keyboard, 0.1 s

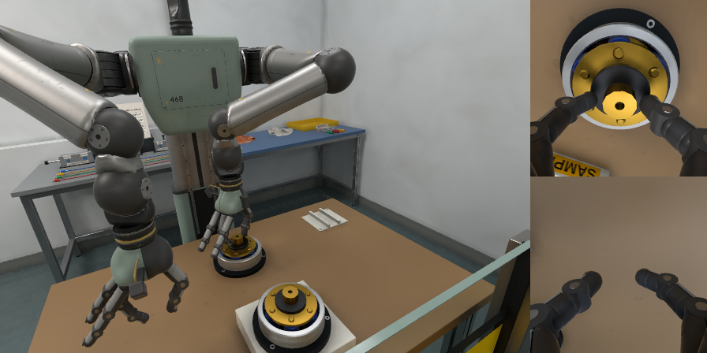R -216 378 363, 0 100 0, -91 0 -41, 29, tips 0 -24 145, 23 100 131, 0 23 146, -23 102 129. L -104 413 638, 0 100 -1, 63 1 78, 37, tips 0 28 145, 23 -103 129, 0 -26 147, -23 -101 131. Base. Camera 494, -2 36 93, 100 6 0

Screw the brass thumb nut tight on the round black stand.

L> q9 x10 thumb 0 -1 0 middle 0 1 0
